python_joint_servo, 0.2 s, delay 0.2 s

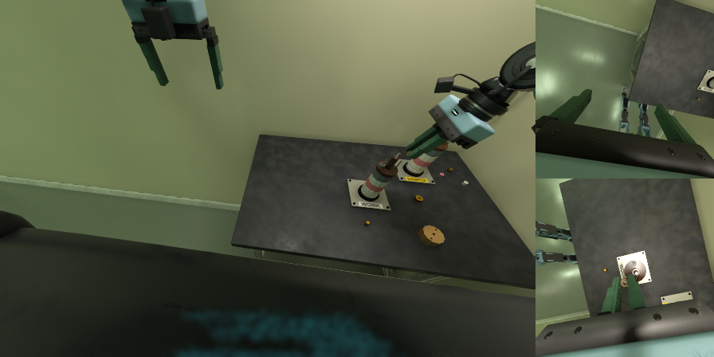R joints 100 57 -75 89 -75 91 -55, 505 -314 244, 1 35 -94, 100 -2 0, 12. L joints 141 36 -107 86 119 -98 48, 484 217 395, 0 0 -100, 0 -100 0, 110. Torso joints 490. Base. Camera 124 9 556, 61 8 -79, 13 -99 0
right.servo_j([1.751, 0.999, -1.301, 1.557, -1.316, 1.586, -0.968])
right.gripper.move(0.012)
left.servo_j([2.467, 0.625, -1.873, 1.503, 2.079, -1.704, 0.834])
left.gripper.move(0.110)
torso.move(0.490)
base.move(0.000, 0.000, 0.000)

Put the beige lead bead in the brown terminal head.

right.servo_j([1.745, 1.011, -1.299, 1.547, -1.314, 1.598, -1.008])
right.gripper.move(0.000)
